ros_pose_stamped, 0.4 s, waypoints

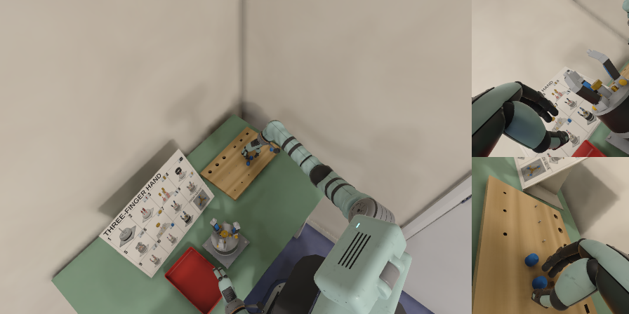R 569 -442 842, 0 1 -100, 78 63 1, 27, tips 13 20 104, 20 59 105, 5 59 105. L 379 94 955, 62 -32 -72, -64 32 -70, 24, tips 13 -21 104, 18 -58 105, 4 -58 105. Base. Camera 196 250 2086, 30 -44 -85, -84 -54 -1
right_pose: {position: {x: 0.5695, y: -0.4422, z: 0.8416}, orientation: {x: -0.433, y: -0.901, z: -0.005, w: 0.001}}
right_gripper: {position: 0.0266}
right_thumb: {thumb_x: 0.0127, thumb_y: 0.0197, thumb_z: 0.1043}
right_index: {index_x: 0.0200, index_y: 0.0588, index_z: 0.1052}
right_middle: {middle_x: 0.0055, middle_y: 0.0591, middle_z: 0.1049}
left_pose: {position: {x: 0.3788, y: 0.0936, z: 0.9551}, orientation: {x: -0.488, y: 0.788, z: -0.321, w: 0.196}}
left_gripper: {position: 0.0243}
left_thumb: {thumb_x: 0.0127, thumb_y: -0.0208, thumb_z: 0.1044}
left_index: {index_x: 0.0178, index_y: -0.0577, index_z: 0.1055}
left_middle: {middle_x: 0.0035, middle_y: -0.0576, middle_z: 0.1051}
base: {forward: 0.0000, left: 0.0000, turn_left: 0.000}

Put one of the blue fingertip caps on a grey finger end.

right_pose: {position: {x: 0.5695, y: -0.4422, z: 0.8336}, orientation: {x: -0.437, y: -0.899, z: -0.004, w: 0.000}}
right_gripper: {position: 0.0208}
right_thumb: {thumb_x: 0.0127, thumb_y: 0.0214, thumb_z: 0.1043}
right_index: {index_x: 0.0200, index_y: 0.0571, index_z: 0.1052}
right_middle: {middle_x: 0.0054, middle_y: 0.0564, middle_z: 0.1052}
left_pose: {position: {x: 0.3789, y: 0.0942, z: 0.9551}, orientation: {x: -0.488, y: 0.788, z: -0.322, w: 0.196}}
left_gripper: {position: 0.0241}
left_thumb: {thumb_x: 0.0131, thumb_y: -0.0207, thumb_z: 0.1041}
left_index: {index_x: 0.0177, index_y: -0.0575, index_z: 0.1062}
left_middle: {middle_x: 0.0035, middle_y: -0.0578, middle_z: 0.1044}
base: {forward: 0.0000, left: -0.0001, turn_left: 0.000}
